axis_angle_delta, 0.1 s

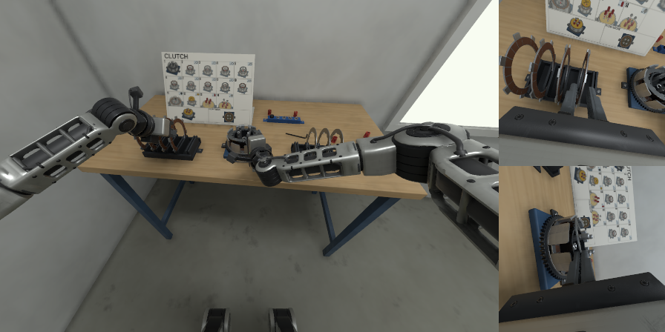R 595 4 934, 93 27 -25, 24 7 97, 1. L 592 276 971, 70 -8 -71, -11 -99 0, 20. Base. Head 0 47. Camera 120 0 1310, 68 0 -73, 0 -100 0

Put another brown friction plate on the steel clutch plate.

right position: 0.1 0.1 0.0; rotation: -0.19 -0.37 0.91 0.1; gripper: 1.2
left position: 0.0 0.1 0.0; gripper: 0.0
base: 0.0 0.0 0.0
